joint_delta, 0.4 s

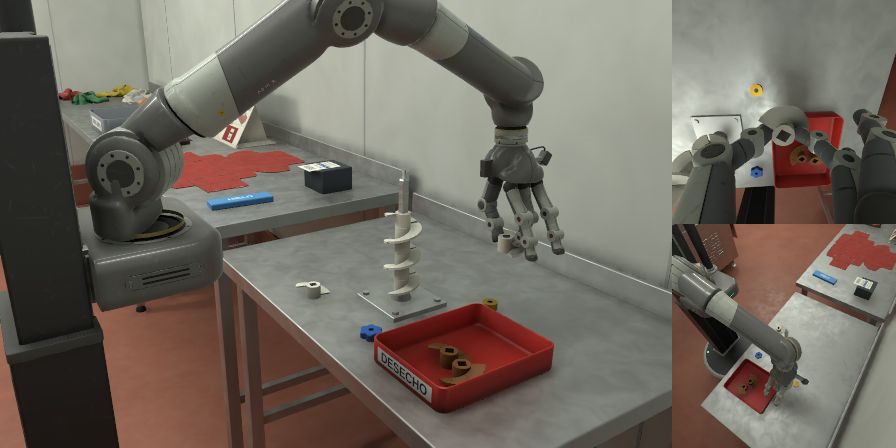R joints 34 49 36 77 -54 75 79, 699 -156 194, 0 -6 -100, -6 -100 6, 25, tips 0 -26 176, 30 98 175, 0 22 178, -30 95 176. Torso joints 741. Camera -141 -956 610, 47 82 -33, 86 -50 -1

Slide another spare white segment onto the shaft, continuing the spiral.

R471403490553553547670485t500516494i500497502m500478491r500500500
